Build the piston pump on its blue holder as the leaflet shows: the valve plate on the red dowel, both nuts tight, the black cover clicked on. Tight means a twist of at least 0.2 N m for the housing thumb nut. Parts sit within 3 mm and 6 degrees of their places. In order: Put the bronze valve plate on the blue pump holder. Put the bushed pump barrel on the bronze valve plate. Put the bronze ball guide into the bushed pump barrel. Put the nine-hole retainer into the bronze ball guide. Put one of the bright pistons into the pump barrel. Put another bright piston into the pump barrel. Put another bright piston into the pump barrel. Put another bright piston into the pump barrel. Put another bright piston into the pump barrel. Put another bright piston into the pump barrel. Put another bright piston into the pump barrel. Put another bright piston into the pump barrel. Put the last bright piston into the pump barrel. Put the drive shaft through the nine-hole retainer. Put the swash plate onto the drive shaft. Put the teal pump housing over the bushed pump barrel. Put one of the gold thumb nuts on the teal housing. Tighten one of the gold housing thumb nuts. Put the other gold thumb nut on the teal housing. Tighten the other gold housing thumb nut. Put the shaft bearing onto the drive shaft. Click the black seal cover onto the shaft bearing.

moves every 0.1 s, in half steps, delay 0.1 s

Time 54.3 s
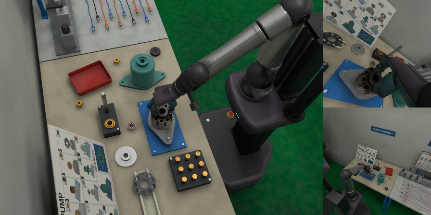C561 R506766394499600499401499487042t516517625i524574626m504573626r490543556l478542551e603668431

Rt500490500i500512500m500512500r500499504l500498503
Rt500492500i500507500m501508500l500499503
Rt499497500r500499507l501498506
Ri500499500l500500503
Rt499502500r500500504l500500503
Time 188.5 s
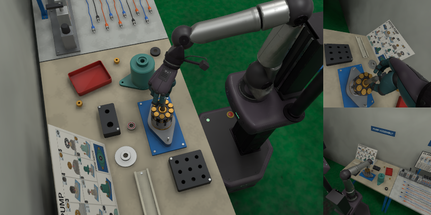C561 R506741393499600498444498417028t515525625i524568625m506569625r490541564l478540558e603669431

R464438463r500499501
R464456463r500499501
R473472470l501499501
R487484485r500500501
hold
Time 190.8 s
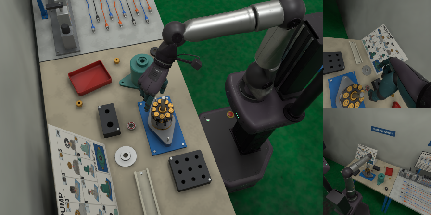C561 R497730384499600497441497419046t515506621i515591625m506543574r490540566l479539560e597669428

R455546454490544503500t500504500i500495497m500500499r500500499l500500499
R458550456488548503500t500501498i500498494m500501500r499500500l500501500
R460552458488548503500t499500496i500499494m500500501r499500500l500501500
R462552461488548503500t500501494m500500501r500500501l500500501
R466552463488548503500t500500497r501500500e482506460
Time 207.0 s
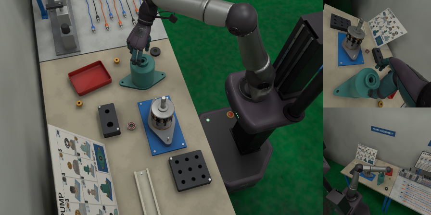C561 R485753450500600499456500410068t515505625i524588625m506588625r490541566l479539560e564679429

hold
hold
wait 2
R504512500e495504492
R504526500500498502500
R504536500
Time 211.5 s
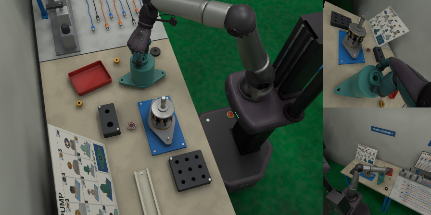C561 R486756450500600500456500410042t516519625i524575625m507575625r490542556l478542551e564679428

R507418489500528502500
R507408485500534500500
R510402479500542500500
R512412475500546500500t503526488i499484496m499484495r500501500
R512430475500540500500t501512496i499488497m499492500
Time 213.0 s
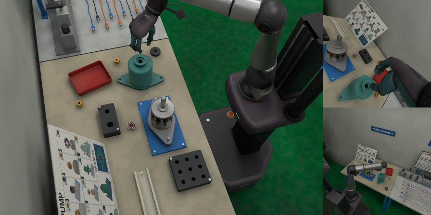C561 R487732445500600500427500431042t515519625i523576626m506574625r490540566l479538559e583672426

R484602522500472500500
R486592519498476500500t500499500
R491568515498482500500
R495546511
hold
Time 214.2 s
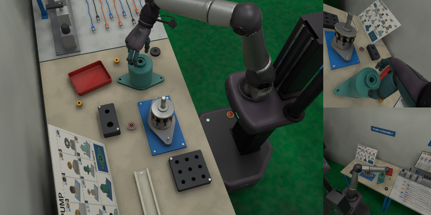C561 R484754449500600500442500419068t515505624i523588626m506588625r490540566l479538559e567677428

R502526500
R502536502
R504534502502498500500
R502522502
hold
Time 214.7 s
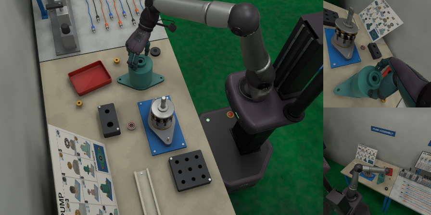C561 R484759449500600500442500419068t515505624i523588626m506588625r490540566l479538559e566678428

R502504500
Rt500505500i500496500m500495500
hold
Rt500505500m500495500
Rt500504500i500496500m500495500
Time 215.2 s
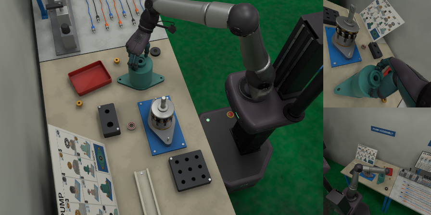C561 R484760449500600500442500418060t515509624i523584626m506584625r490540566l479538559e565678428

Rt500504500i500496500m500495500
Rt500504500i500496500m500495500
Rt500504500i500495500m500495500
Rt500504500i500495500m500495500
Rt500504500i500495500m500499500
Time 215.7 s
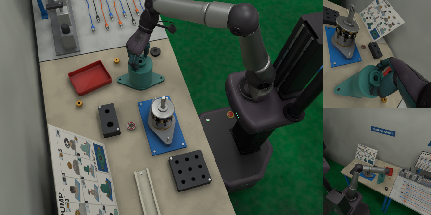C561 R484760449500600500442500418048t515515624i523578626m506577626r490540566l479538559e565678428

Rt500499500i500498500
Rt501515498i500493499m500492498r500500499l500501499
Rt502530492i499485497m500484495r500500497l501500498
Rt504542485i498478494m499478492l501500497
Rr500500497l501500497
Rt504541485i497477494m499477492r500500497
Rl501500498
Rr500500497l500501498
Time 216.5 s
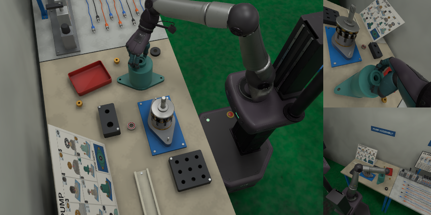C561 R484761449500600500442500418041t515519624i524575625m506575625r490540562l479539556e565678428

hold
Rr500501497l500500498
R502496502l500501498
R502492502
R502490502
R502486502r500501499l500501499e501500494
R502482500
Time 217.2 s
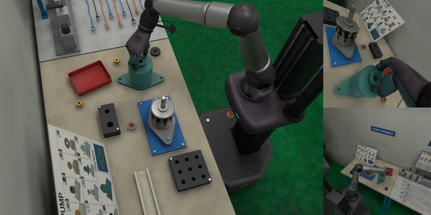C561 R484760449500600501442501418041t515519624i524575625m505575625r490541557l478541552e565678428

R502478498
R502478498r500501499
R502480500
R502478502
hold
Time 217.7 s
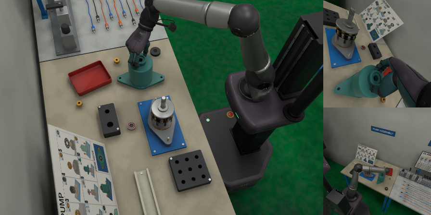C561 R484758449500600500442500418041t515519624i524575625m505575625r490542556l478541551e566678428

hold
hold
R502492500
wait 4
R504492498
hold
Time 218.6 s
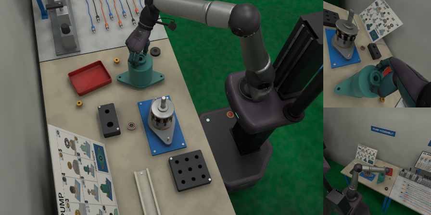C561 R484757450500600500442500418041t515519624i524575625m505575625r490542556l478541551e566678428

hold
R502494500
hold
hold
R502486500
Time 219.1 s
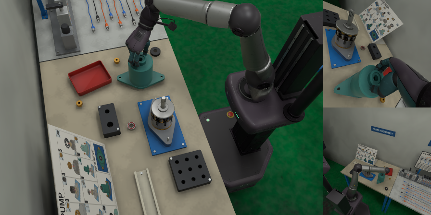C561 R484757449500600500442500418041t515519624i524575625m505575625r490542556l478541551e566678428

R502476500
R504462500500504500500
R504448498500510500500
R505432493498518500500
R505418489498526502500
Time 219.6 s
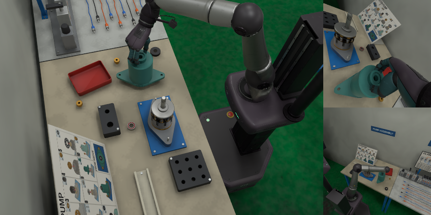C561 R484752449500600501440501420041t515519624i524575625m505575625r490542556l478541551e568677428

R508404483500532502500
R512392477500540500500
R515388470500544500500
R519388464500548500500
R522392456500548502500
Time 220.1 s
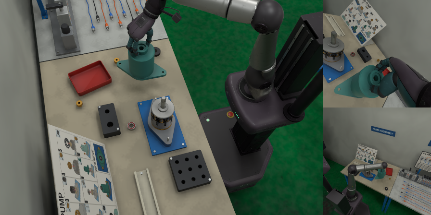C561 R485733445500600500422500438041t515519624i524575625m505575625r490542556l478541551e582672426

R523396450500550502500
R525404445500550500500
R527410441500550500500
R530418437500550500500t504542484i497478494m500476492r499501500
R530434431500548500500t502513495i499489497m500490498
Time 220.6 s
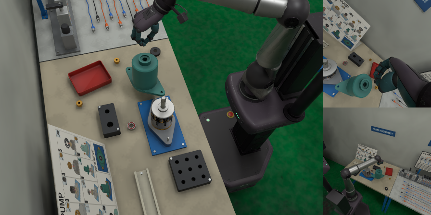C561 R490713434500600501405500469000t517551615i522558622m505555618r490542556l478541551e600669429

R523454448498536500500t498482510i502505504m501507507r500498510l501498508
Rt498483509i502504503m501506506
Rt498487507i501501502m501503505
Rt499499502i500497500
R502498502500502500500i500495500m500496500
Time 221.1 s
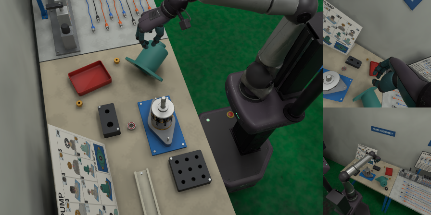C561 R493706426500600500401500488007t515537624i524561625m506557625r490540566l479539559e607669434

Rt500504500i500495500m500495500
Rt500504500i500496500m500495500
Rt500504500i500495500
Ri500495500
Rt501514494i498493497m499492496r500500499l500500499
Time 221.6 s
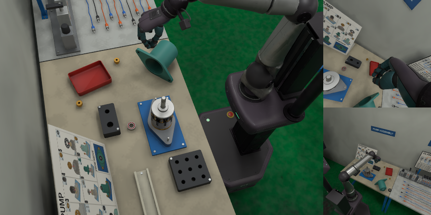C561 R493706426500600500401500488000t515542624i524553626m506551626r490540566l479539559e608669434

Rt503529486i496487494m498485492r500500497l500500497
R499498506i497489494m499487492r500500498l500500498
R492496517t501505497i500505500m500505499
R480498538496502502500t500472502i503525502m501528502r500500502l500500502
R466510566487508507500t500459502i502532501m500539501
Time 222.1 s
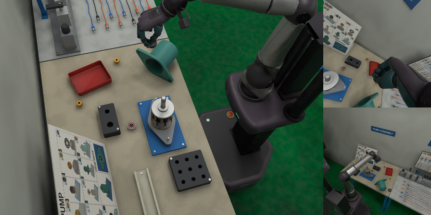C561 R493705427500600500401500488000t515547622i524555625m505553624r490540564l479539557e607669434

R461526594477514512500t499460501i500530500m500531500r500500502
R461542614469518517500i499517499m500517499l500500501
R468554626464520520500t500492499
R478562629462522520500
R492566625460524518500
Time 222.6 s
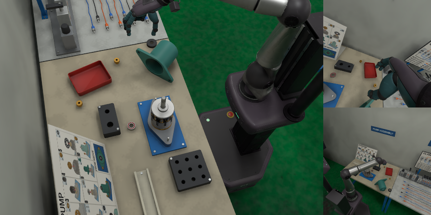C561 R485712446490598482401490499072t515504624i524590626m506590626r490540566l478539559e601669430

R505570618458524518500
R517572611457524516500
R528576604457522516500
R538578599457522514500
R545580592455520514500
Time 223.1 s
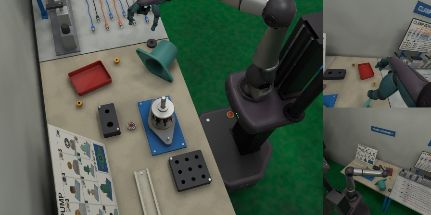C561 R486727468475587457404482520072t515504624i524590626m506591626r490540566l478539559e591670429

R554582585455520512500
R562584576453518511500
R569586570453516511500
R575588565453516509500e414538566
R578592561453514509500
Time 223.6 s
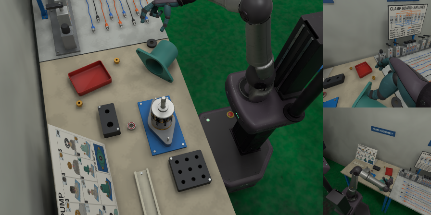C561 R497744484461566436409483538072t515504624i524590626m506591626r490540566l478539559e575674437

R581598552452514507500
R585606546452512507500
R584612538454510504500
R575612531458508504500
R558606521468506503500
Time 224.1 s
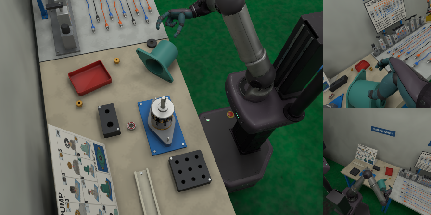C561 R513764494452541422414494550072t515504624i524590626m506591626r490540566l478539559e560685456

R541592512478504502500e484562590
R524570504e496544565
R512544501
R506522499
hold
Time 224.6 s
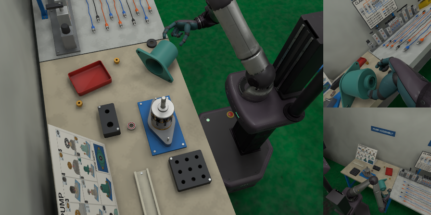C561 R520780496450530419415499553072t515504624i524590626m506591626r490540566l478539559e555697474

R502502498
hold
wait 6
R501502490498500500500
R498506480496500500500
R493508471
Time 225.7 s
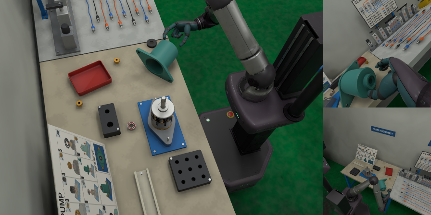C561 R520781495450530419415500553072t515504624i524590626m506591626r490540566l478539559e555698474

R487510467
R485508469
R488508475
R494504482
hold
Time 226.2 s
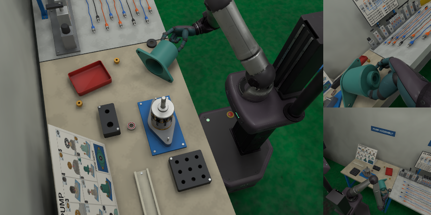C561 R517783489450529418415500552072t515504624i524590626m506591626r490540566l478539559e554698472

R500500496
Rt500507501i500497500m500495500
hold
Rt500506500i500497500m500495500
Ri500496500m500495500
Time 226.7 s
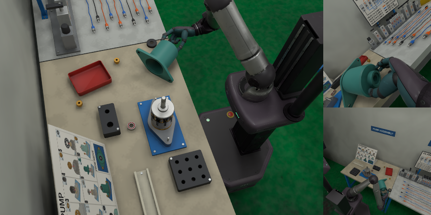C561 R517783489450529418415500553064t515509625i524589626m506586626r490540566l478539559e554698472

Rt500503500m500495500
Rt499503500i500496500m500495500
Rt500504500i500496500m500495500
Rt500503500i500496500m500495500
Rt500503500i500496500m500494500
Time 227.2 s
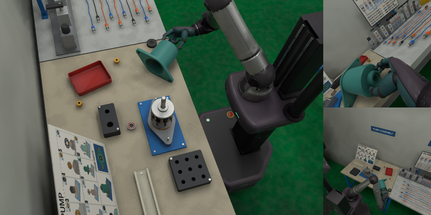C561 R517783489450529418415500553053t515514625i524585626m506579626r490540566l478539559e554698472

Rt500504500i500495500m500494500
Rt500499500m500499500
Ri500495500m500500499
Ri500495500
Ri500495500
Ri500495500
Ri500495500
Ri500495500
Ri500498500
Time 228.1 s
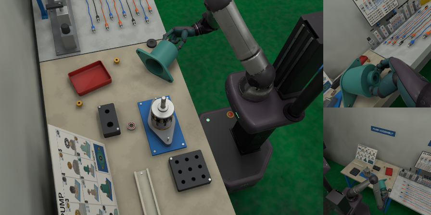C561 R517783489450528419415501553047t515514625i523576626m506577625r490540566l478539559e554698472

Rt501516498i500492499m500493499r500500499l501500499
Rt502532493i499485497m500485496r500500497l501500497
Rt504542486i498478494m499480493
Rr500500497l501500497
Rt504542484i498476493m499478492r500500497
Rt504542485l500500498
Rr500500497l500500498
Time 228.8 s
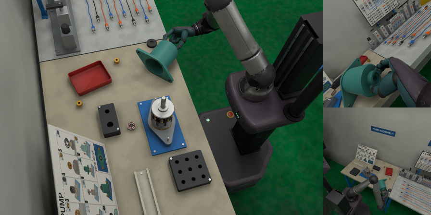C561 R517783489450528418415500553042t515518624i524575625m505575625r490540562l479539555e554698472

Rt504538487i498479494m500480493l500500498
R502498498500500502500t504542485i497477494m500479493r500501497l500501498
Rl500501498
Rr500501498
R500496496502500500500t504535489i498480495m500482494r500501498l500501498
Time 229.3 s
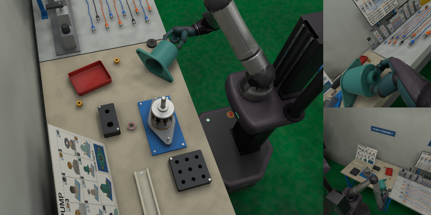C561 R517783489449528418415500553042t515518624i523574625m505575625r490541558l479540552e554698472

R499490494506500497500t503530492i499483496m501484495
R499484492510500495500r499501499l500501499
R497476490513500493500t504535489i498481495m500482494r499501499
R497472490515500491500t504539487i498479495m499480493
R495470488517500490500t505542485i497477494m499478492r500501500
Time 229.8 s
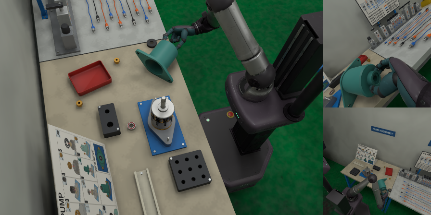C561 R517781488450534420415500553042t515517624i524574625m506575625r490542556l478542550e555695469

R495468486519500488500
R493464485521500488500
R492460481523500486500
R490458479525500486500
R488458475527500483500e552448415
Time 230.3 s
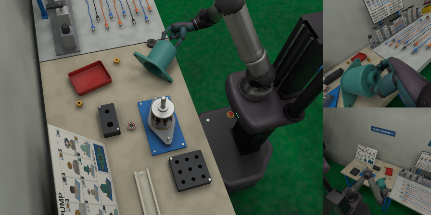C561 R515775485454549426415500553042t514517625i523574625m506574625r490543556l478542550e560685457

R485458473529500483500
R483458471531500483500
R483458467530500481500
R481460466530500481500
R480462464532500481500
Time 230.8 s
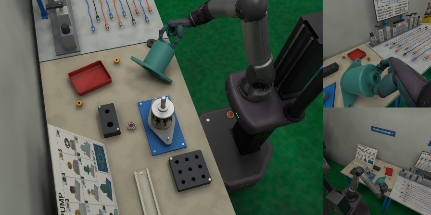C561 R512768480462569438415500553042t514517625i523574625m506574625r490543556l478542550e573675440

R478464462532500481500
R478468460532500481500
R476470458534500479500
R474472454534500479500
R471474453536500478500
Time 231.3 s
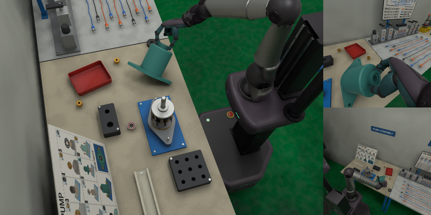C561 R508762473473586456415501553042t515517625i523574625m506574625r490543556l478542550e594669431

R471478453534500481500
R471482453534498481500
R469486451532498481500
R469488451532498479500
R469492453532500479500
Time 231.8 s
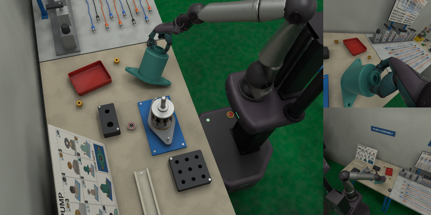C561 R502758464487597478415500552042t516517625i523574625m506574625r490543556l478542550e606669432

R472496454532502481500
R474498456533502483500
R476500458531500483500
R476502460531500483500
R476504462529500483500t502542484
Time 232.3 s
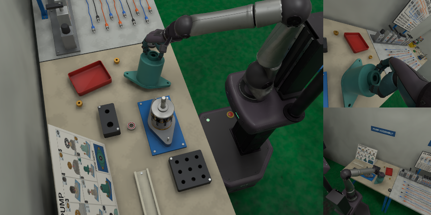C561 R496757455500600500415500553042t517518625i523575626m506574625r490543556l478542550e602669431

R478506464527500485500
R481506468525500486500
R483506471521500488500
R486504475519500490500t500541485i498476493
R486500475517500492500
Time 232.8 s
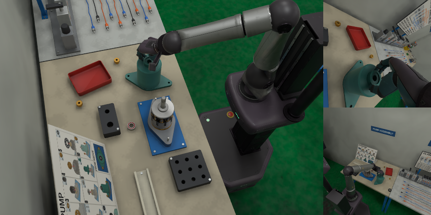C561 R492759449512598517415501553042t517518624i523575626m505574625r490543556l478542550e592670425

R488500479515500493500
R490502481513500493500
R493502485510500495500
hold
hold
